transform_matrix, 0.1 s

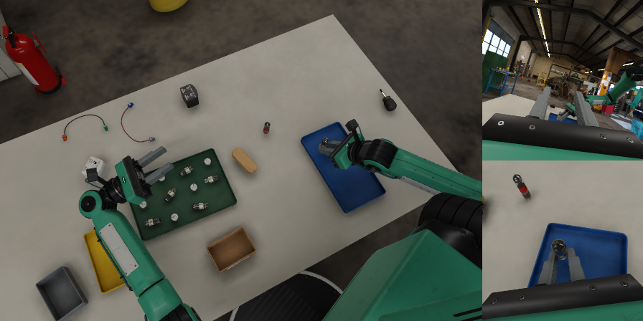R 383 -458 35, 67 -1 -74, -1 -100 0, 18. L 633 -45 247, -30 -88 36, -92 37 14, 41. Camera 276 107 1067, 24 -31 -92, -74 -67 3
right matrix: 0.739 -0.011 0.673 0.383 -0.008 -1.000 -0.008 -0.458 0.674 0.001 -0.739 0.035; gripper: 0.018
left matrix: 0.254 -0.919 -0.300 0.633 0.286 0.368 -0.885 -0.045 0.924 0.139 0.356 0.247; gripper: 0.041

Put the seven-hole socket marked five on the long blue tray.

right matrix: 0.739 -0.011 0.674 0.383 -0.007 -1.000 -0.008 -0.457 0.674 0.001 -0.739 0.030; gripper: 0.000
left matrix: 0.254 -0.919 -0.301 0.634 0.286 0.368 -0.885 -0.045 0.924 0.139 0.356 0.248
